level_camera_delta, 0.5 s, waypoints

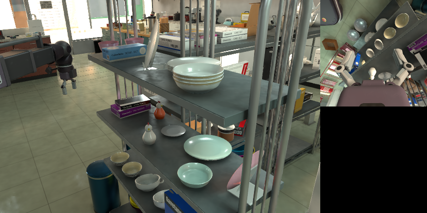R -433 379 1111, 0 100 0, 21 0 98, 70. Camera 599, -2 39 92, 100 4 0

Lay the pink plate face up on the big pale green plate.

R499629500500500500501
